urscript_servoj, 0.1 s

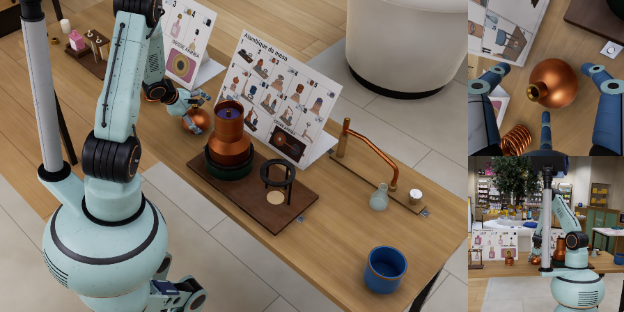R joints -34 29 133 -125 31 -21, 397 192 63, 56 -4 -83, -83 6 -56, 123, tips 0 -70 147, 60 35 147, -60 35 147. Torso joints 245. Base. Camera -460 -861 1307, 48 48 -73, 71 -71 0
servoj([-0.5985, 0.5058, 2.3237, -2.1832, 0.5328, -0.3589])
rq_move(33)
set_thumb([0.000, -0.070, 0.147])
set_index([0.060, 0.035, 0.147])
set_middle([-0.060, 0.035, 0.147])
set_torso([0.245])
set_base([0.000, 0.000, 0.0000])

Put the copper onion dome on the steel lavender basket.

servoj([-0.5943, 0.5607, 2.3164, -2.2536, 0.5614, -0.2822])
rq_move(34)
set_middle([-0.061, 0.035, 0.147])
